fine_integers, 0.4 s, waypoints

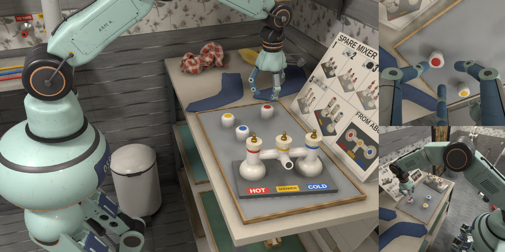R 584 191 114, -1 0 -100, -75 -66 0, 52, tips 0 -34 146, 29 17 146, -29 17 147. Base. Camera 366 -806 645, -4 84 -54, 100 1 -6
58435,19066,11381,28627,-12868,-80,5161,0,-3384,14622,2925,1669,14641,-2934,1698,14664,0,0,0

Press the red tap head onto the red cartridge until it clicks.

58551,20554,8225,28674,-12885,-64,5165,0,-3390,14619,2989,1662,14635,-2945,1718,14660,1,2,-1
